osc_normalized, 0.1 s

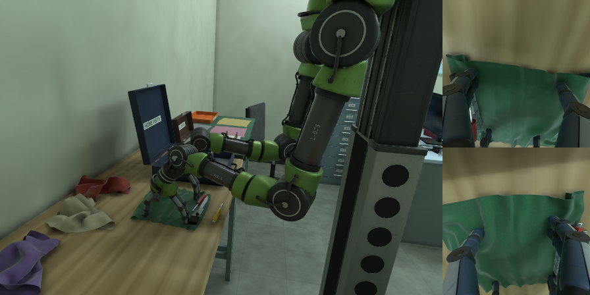R 523 -97 839, -2 4 -100, -100 3 2, 110, tips 0 -67 148, 12 60 150, -12 58 150. L 524 71 835, -3 -4 -100, 100 -2 -3, 126, tips 0 76 143, 12 -72 147, -12 -72 146. Base. Camera 219 847 1356, 15 -94 -31, -98 -18 5

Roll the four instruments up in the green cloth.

[0.000, 0.000, 0.000, 0.000, 0.000, 0.000, -0.72, 0.000, -0.009, -0.006, 0.000, 0.000, 0.000, 0.000, 0.008, -0.002, 0.000, 0.000, 0.000, 0.000, 0.000, 0.000, -0.83, 0.000, -0.008, 0.002, 0.000, 0.000, 0.000, 0.000, 0.000, 0.000, 0.000, 0.000, 0.000]
